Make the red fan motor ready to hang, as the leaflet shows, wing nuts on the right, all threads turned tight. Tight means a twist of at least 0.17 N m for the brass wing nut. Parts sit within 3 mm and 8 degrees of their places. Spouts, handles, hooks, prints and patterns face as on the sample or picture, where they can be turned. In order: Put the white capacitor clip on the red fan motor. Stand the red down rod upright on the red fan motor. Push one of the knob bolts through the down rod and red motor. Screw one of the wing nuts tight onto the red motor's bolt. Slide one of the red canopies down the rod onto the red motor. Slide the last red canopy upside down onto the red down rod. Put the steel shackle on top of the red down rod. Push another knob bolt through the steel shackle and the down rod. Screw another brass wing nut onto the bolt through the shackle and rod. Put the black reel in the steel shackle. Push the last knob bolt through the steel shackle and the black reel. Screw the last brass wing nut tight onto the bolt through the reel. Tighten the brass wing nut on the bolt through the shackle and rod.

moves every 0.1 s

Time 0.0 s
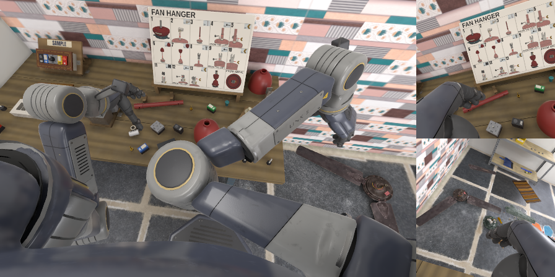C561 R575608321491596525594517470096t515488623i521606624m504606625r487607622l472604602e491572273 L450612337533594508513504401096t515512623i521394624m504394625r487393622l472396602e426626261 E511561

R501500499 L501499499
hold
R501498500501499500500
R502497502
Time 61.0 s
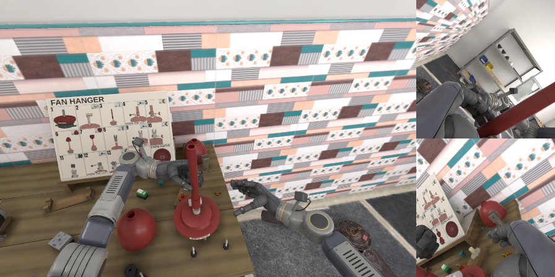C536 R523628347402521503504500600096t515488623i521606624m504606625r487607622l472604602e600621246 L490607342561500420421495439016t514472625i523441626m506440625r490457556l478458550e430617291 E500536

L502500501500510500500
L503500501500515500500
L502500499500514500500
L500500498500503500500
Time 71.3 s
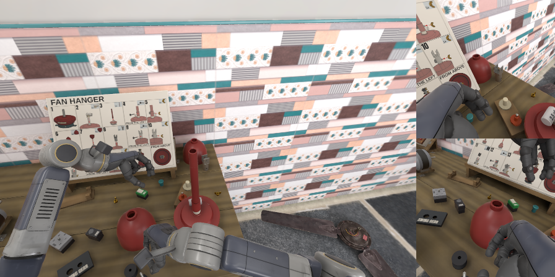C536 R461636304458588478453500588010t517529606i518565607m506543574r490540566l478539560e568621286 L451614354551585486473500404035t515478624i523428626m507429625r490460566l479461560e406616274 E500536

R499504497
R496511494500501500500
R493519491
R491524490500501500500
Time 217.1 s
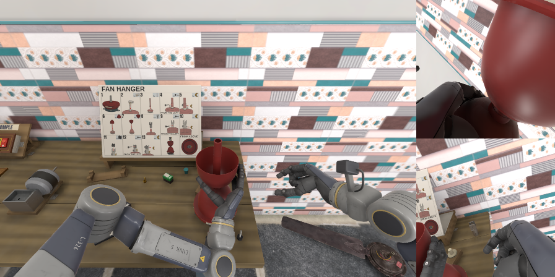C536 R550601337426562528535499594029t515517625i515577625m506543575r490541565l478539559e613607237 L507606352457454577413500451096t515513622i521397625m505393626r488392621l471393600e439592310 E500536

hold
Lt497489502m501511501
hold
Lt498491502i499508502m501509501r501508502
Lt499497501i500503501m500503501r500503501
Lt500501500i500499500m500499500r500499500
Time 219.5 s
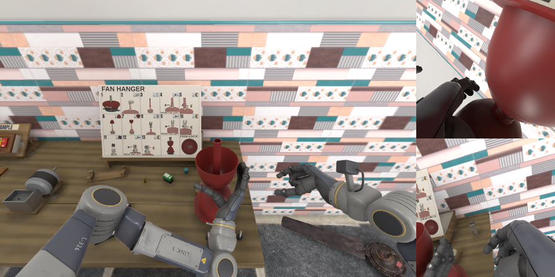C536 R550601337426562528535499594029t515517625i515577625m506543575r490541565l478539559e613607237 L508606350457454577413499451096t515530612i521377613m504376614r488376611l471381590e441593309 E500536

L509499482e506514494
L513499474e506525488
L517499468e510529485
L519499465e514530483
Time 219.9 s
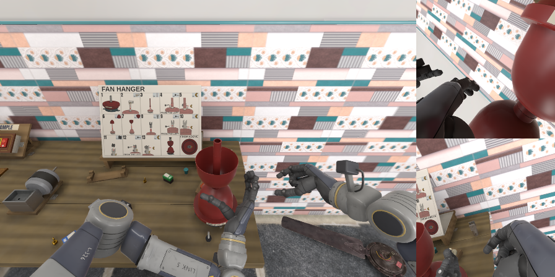C536 R550601337426562528535499594029t515517625i515577625m506543575r490541565l478539559e613607237 L514606340457454577413499451096t515530612i521377613m504376614r488376611l471381590e444602305 E500536

L515500470e511527482
L511500478e507521485
L505499488e504511491
L501499495
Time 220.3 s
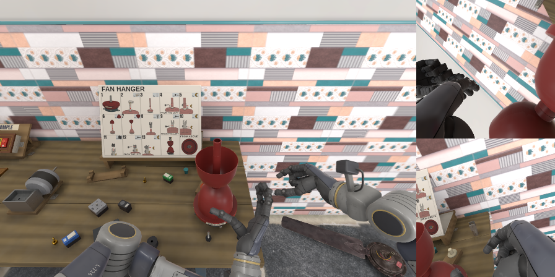C536 R550601337426562528535499594029t515517625i515577625m506543575r490541565l478539559e613607237 L519606330457454577413499451096t515530612i521377613m504376614r488376611l471381590e448611299 E500536

hold
hold
R498502504500501500500t500501500 L499496501498500499500
R496506512500503500500 L498492503494499496500
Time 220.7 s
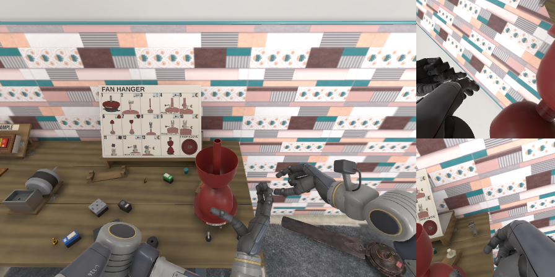C536 R550602339427562529536499593028t515517625i515577625m506543575r490541565l478539559e613607238 L519605331456456578413499451096t515530612i521377613m504376614r488376611l471381590e448611299 E500536

R493512523500506499500 L497486505488498493500
R491518533499508499500 L497481508483497490500
R488523542499510499500e487511538 L496476510479497486500
R487525547499511499500e482511541 L495473511477496483500
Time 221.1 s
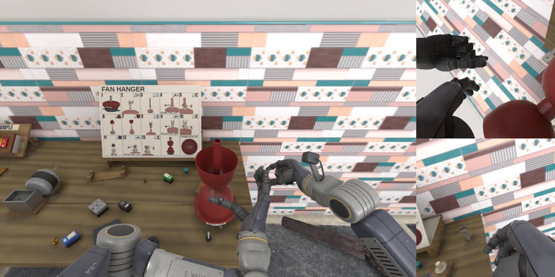C536 R546611355432563537547500588028t515517625i515577625m506543575r490541565l478539559e609611250 L518598335447488584416500447096t515530612i521377613m504376614r488376611l471381590e449612298 E500536

R487526549499512499500e477512542 L494473511477496481500
R487527550500512499500e474510541 L493475511478496480500
R487527550500512498500e473506540 L491477511480495479500
R487527550499513498500e471502540 L490479511481494477500
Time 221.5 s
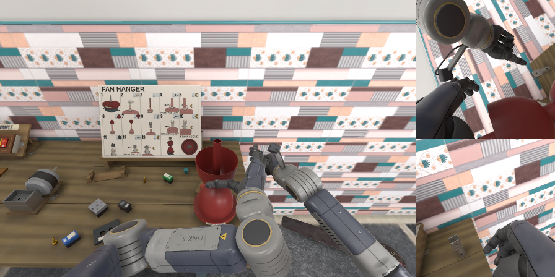C536 R541624378440565547561500579028t515517625i515577625m506543575r490541566l478539559e599615268 L515589340444533576421506440096t515530612i521377613m504376614r488376611l471381590e456609299 E500536

R487527550499513499500e470498541 L490480510482494476500
R487526549500512499500e469495540 L489481510484494476500
R489523544500511499500e469493536 L487484510485493475500
R491518537500510499500e470491531 L486485509485493475500
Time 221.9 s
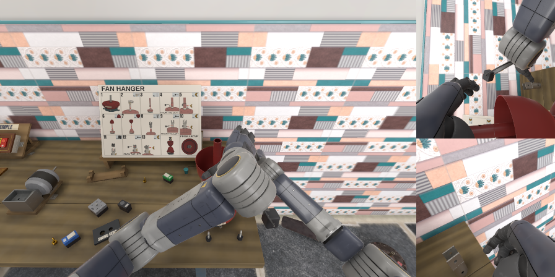C536 R536635399449567555574501568028t515517625i515577625m506543575r490541566l478539559e586613285 L511583344458570558432517429096t515530612i521377613m504376614r488376611l471381590e461606301 E500536

R493512527500507499500e477491522 L486486507486493475500
R496507516500505500500 L485488507487492474500
R498503507 L484490507488492473500
L483491507489492473500
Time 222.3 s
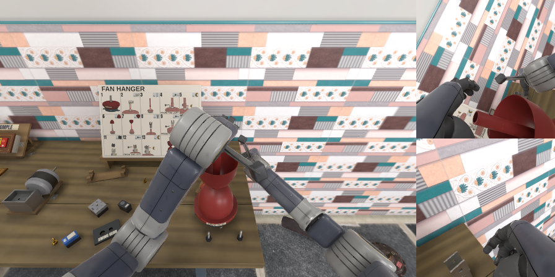C536 R535639406453567557578501563028t515517625i515577625m506543575r490541566l478539559e579610292 L505579347486592537449526418096t515530612i521377613m504376614r488376611l471381590e463605301 E500536

L482493506489492473500
L482495505490492473500
L481496505491492473500
L480497504491492473500
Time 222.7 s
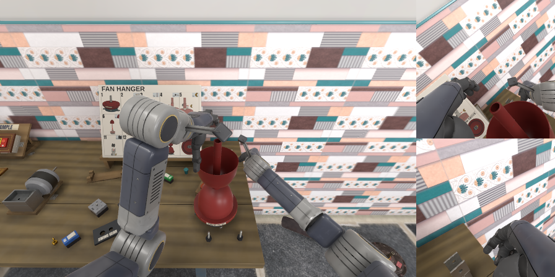C536 R535638406453567558578501563028t515517625i515577625m506543575r490541566l478539559e579610292 L500577349517596524469529409096t515530612i521377613m504376614r488376611l471381590e462608298 E500536

R500499499 L479498504491492473500
L479499503492492472500
L478501502492492472500
L478502501492493472500
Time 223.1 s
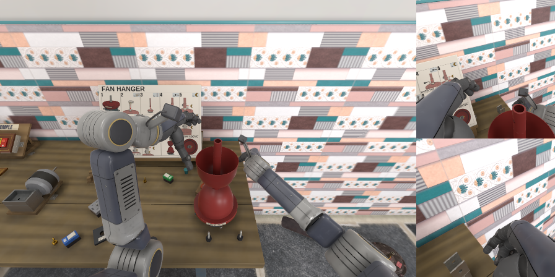C536 R535638406453567558578501563028t515517625i515577625m506543575r490541566l478539559e579610292 L491577351558580515494523403096t515530612i521377613m504376614r488376611l471381590e461615294 E500536

L477503501493493472500
L476504500494493472500
L476504500494494471500
L476504499494494471500
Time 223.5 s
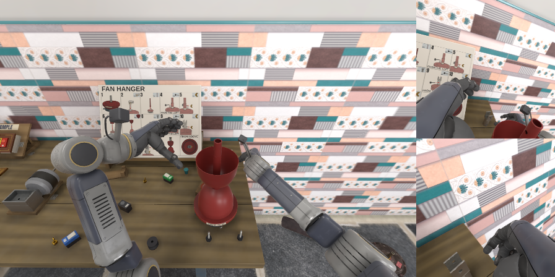C536 R535638406453567558578501563028t515517625i515577625m506543575r490541566l478539559e579610292 L483577351583554515510513401096t515530612i521377613m504376614r488376611l471381590e460622285 E500536

L478504499495495474500
L481503499497496478500
L487502499498497485500
L492502499498498491500
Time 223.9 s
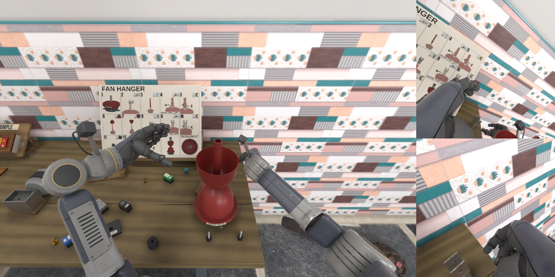C536 R535638406453567558578500563028t515517625i515577625m506543575r490541566l478539559e579610292 L475578351595523519520501402096t515530612i521377613m504376614r488376611l471381590e460628277 E500536

L496501499499499495500
hold
hold
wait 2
L501499499
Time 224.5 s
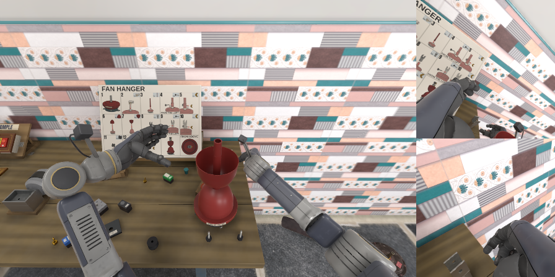C536 R535638406453567558578500563028t515517625i515577625m506543575r490541566l478539559e579610292 L474578351596521520520500402096t515530612i521377613m504376614r488376611l471381590e460629276 E500536

L502499499
hold
hold
hold
R496504504
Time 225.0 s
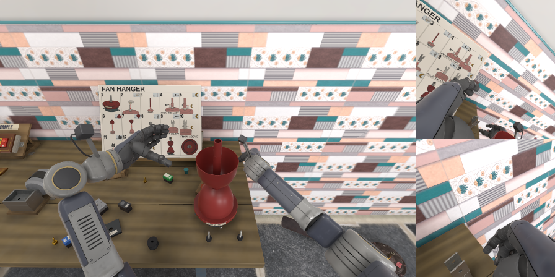C536 R535638406453567558578500563028t515517625i515577625m506543575r490541566l478539559e579610292 L475578351596521520520500402096t515530612i521377613m504376614r488376611l471381590e460629276 E500536

R491510509500500499500
R487515514
R486517516
R487516514501499500500
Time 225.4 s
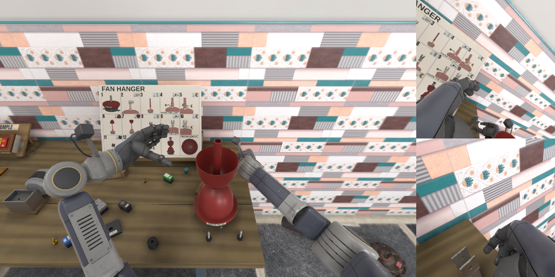C536 R531644411453567557578500563028t515517625i515577625m506543575r490541566l478539559e571608297 L475578351596521520520500402096t515530612i521377613m504376614r488376611l471381590e460629276 E500536

R490512511
R493509507
R495506504
hold
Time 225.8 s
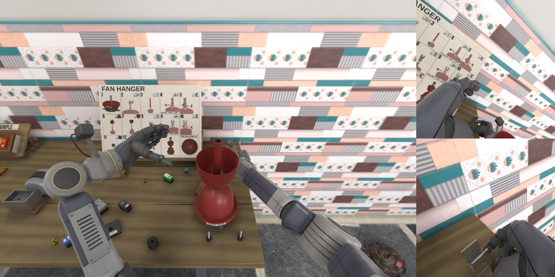C536 R527650416453567557577500564028t515517625i515577625m506543575r490541566l478539559e565607300 L475578351596521520520500402096t515530612i521377613m504376614r488376611l471381590e460629276 E500536

R500499500
hold
hold
Rt500505500i500496500
hold
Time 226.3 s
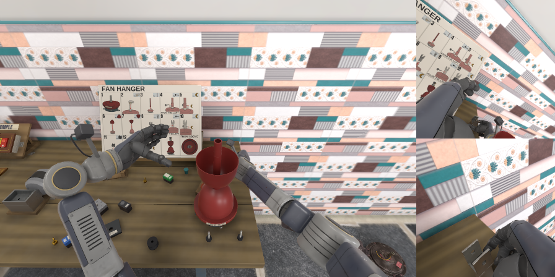C536 R527650416453567557577500564025t515519625i515575625m506543575r490541566l478539559e565606300 L475578351596521520520500402096t515530612i521377613m504376614r488376611l471381590e460629276 E500536

Rt500505500i500496500
Rt500505500i500496500
Rt500505500i500496500
Rt500505500i500496500
Rt500505500i500496500
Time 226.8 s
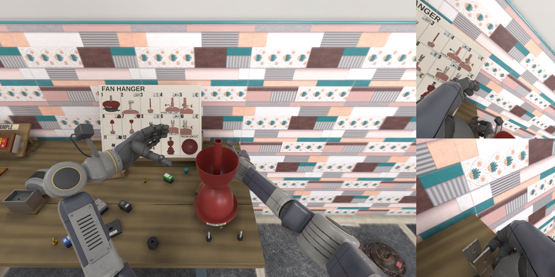C536 R527650416453567557577500564016t515526625i515570625m506543575r490541566l478539559e565606300 L475578351596521520520500402096t515530612i521377613m504376614r488376611l471381590e460629276 E500536

Rt500505500i500496500
Rt500501499i500499500
Rt500506498i500494499m500500499l501500499
Rt500511497i501489497m500500497r500500497l501500497
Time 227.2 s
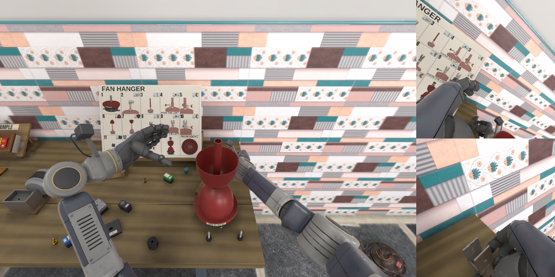C536 R527650416453567557577500564013t515528624i515569626m507543574r490541565l479539559e565606300 L475578351596521520520500402096t515530612i521377613m504376614r488376611l471381590e460629276 E500536

Rt501514496i502486496
Rm500500497
Ri502486496m500500497r500500497l501500498
Rm500500497l501501498
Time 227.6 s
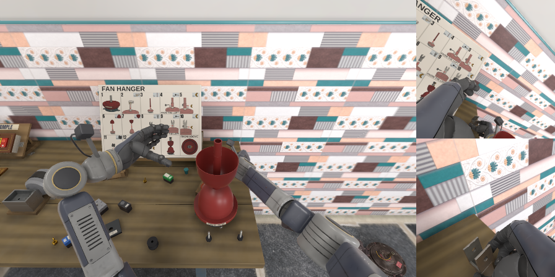C536 R527650416453567557577500564011t515530624i516567625m507544571r490541562l479539556e565606300 L475578351596521520520500402096t515530612i521377613m504376614r488376611l471381590e460629276 E500536

Rt501508498i501491498m500500497r500500497l500500498
Rt501504499i501495499m500500497r500500497l500500498
Rm500500497l500500498
Ri500494499m500500497r499501498 L500498499
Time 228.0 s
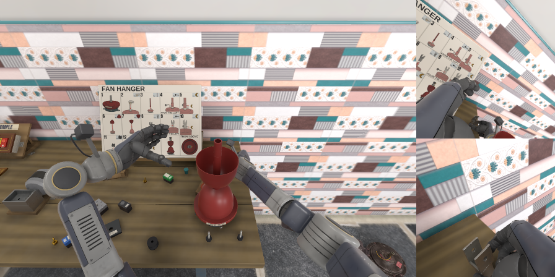C536 R527650416453567557577500564012t515529624i516568625m507544567r490540559l479539553e565606300 L475578351596521520520500402096t515530612i521377613m504376614r488376611l471381590e460629276 E500536

Rm500501498l500501499 L500495499501500500500
L500491500503500500500e495499504
L500487501504500500500e491499505
L500483502505499499500e490498506
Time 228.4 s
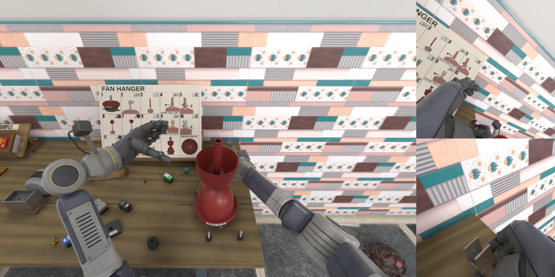C536 R527650416453567557577500564012t516529624i515568625m507544565r490541558l479540552e565606300 L475574352596520520520504402096t515530612i521377613m504376614r488376611l471381590e458628277 E500536

L500478502506499499500e488497507
L500476501507499499500e485496509
L501474500507499499500e483496509
L502472499507500500500e480496510
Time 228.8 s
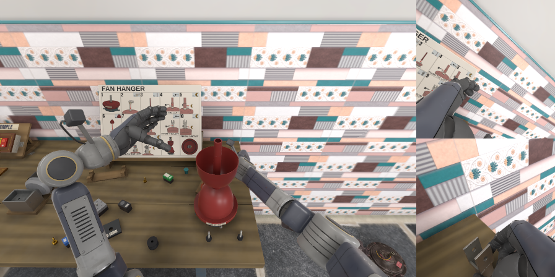C536 R527650416453567557577500564012t516529624i515568625m507545565r490541558l479540552e565606300 L475564353596517523522513403096t515530612i521377613m504376614r488376611l471381590e452627281 E500536

L503472499508500500500e477494509
L504474498508500500500e474495507
L505476496507500500500e471494505
L506479495506501500500e469493504
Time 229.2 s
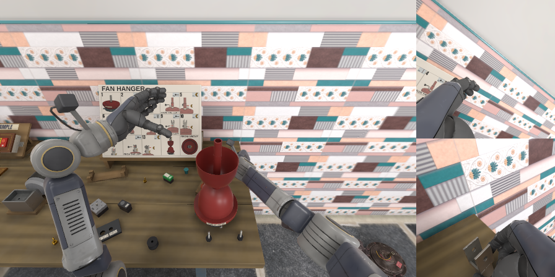C536 R527650416453567557577500564012t516529624i515568625m507545565r490541558l479540552e565606300 L477552353596515525521524405096t515530612i521377613m504376614r488376611l471381590e440624284 E500536

L507484496505502501500e468492502
L507489496504502502500e466491500
L507494496e465491497
L507500496501502501500e465491494
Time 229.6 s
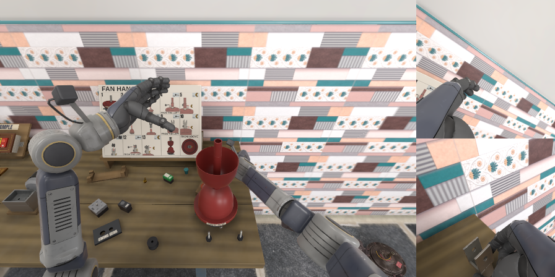C536 R527650416453567557577499564012t516529624i515568625m507545565r490541558l479540552e565606300 L480547351596515524519529406096t515530612i521377613m504376614r488376611l471381590e425620284 E500536

L507506497499502502500e465490491
L505511499497501502500e465489488
Rt499505499r500501500 L503516499496501501500e467489486
L500520499495501501500e469490484
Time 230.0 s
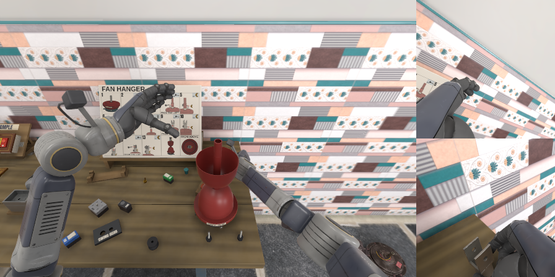C536 R527650416453567557577499564012t515529624i515568625m507545565r490541558l479540552e565606300 L482552351596518521516527405096t515530612i521377613m504376614r488376611l471381590e410616279 E500536

L498523500493501501500e471489483
L496525500492500500500e473489482
L495526500492499500500e476490481
L494525500493499499500e479490482
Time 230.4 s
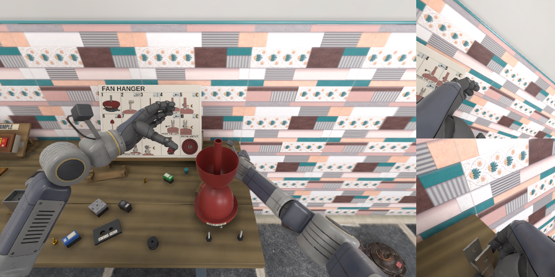C536 R527650416453567557577499564012t514529624i515568625m507545565r490542558l479540552e565606300 L480562351596520519516517403096t515530612i521377613m504376614r488376611l471381590e398611271 E500536

L493524499493498499500e482491483
L492522499493498499500e485492485
L492519499493499499500e488493487
L493516499494499499500e491494489
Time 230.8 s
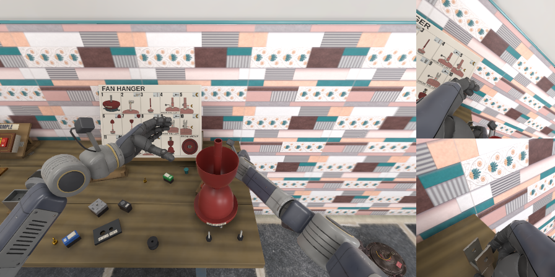C536 R527650416453567557577499564012t514529624i515568625m507545565r490542558l479540552e565606300 L477572352596520519518506402096t515530612i521377613m504376614r488376611l471381590e391608264 E500536

L495512498496498500500e493495492
L498508498498499500500e496497495
L500504498499500500500e498498499
hold
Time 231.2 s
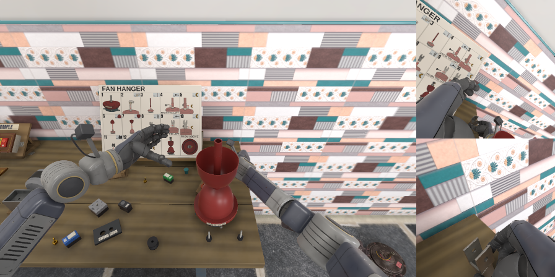C536 R527650416453567557577499564012t514529624i515568625m507545565r490542558l479540552e565606300 L475578351596521519520500402096t515530612i521377613m504376614r488376611l471381590e389607261 E500536

L500499499
hold
hold
R500496499t501505499
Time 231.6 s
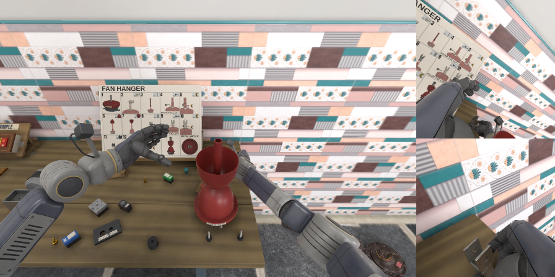C536 R527649416453567557577499564012t514529624i515568625m507545565r490542558l479540552e565606300 L475578351596521519520500402096t515530612i521377613m504376614r488376611l471381590e389606261 E500536

R500491499
R501482498e507494502 L502499499
R500474495500498500500
R499465489500493501500t501506499i501493498l500501500
